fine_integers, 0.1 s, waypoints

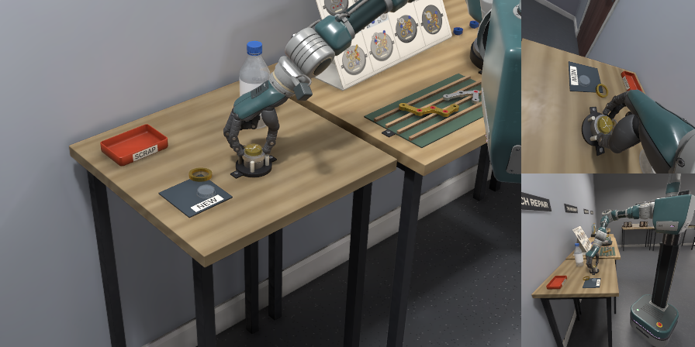R 495 -287 48, 1 0 -100, 98 17 1, 36, tips 15 21 124, 24 72 126, 6 72 125, -10 40 66, -21 39 60. Base. Camera 275 1134 946, 12 -82 -56, -99 -14 -1
49483,-28664,4754,20147,23977,78,3576,1506,2118,12449,2351,7174,12567,610,7214,12530,-978,4044,6619,-2091,3883,5979,0,0,0

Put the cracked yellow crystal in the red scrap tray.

49443,-28691,4752,20264,23902,112,2935,1503,2338,12481,2351,6574,12567,610,6714,12531,-966,4065,6577,-2101,3889,5955,-1,-22,-4
